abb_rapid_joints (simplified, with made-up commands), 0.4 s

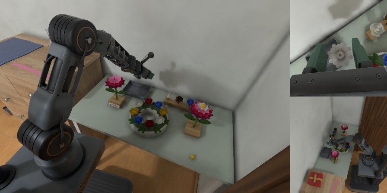R joints 14 31 106 -111 14 -55, 618 -187 202, 65 -40 -65, -55 -84 -3, 52. Torso joints 511. Camera -111 -340 720, 71 16 -69, 26 -96 5
MoveAbsJ [14.3,31.3,105.6,-111.2,14.3,-54.7], v10, fine, tool0;
g_MoveTo 52.3;
Set_torso [511.5];

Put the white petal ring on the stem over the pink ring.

MoveAbsJ [6.4,17.9,116.6,-92.3,20.2,-67.1], v300, fine, tool0;
g_MoveTo 49.7;
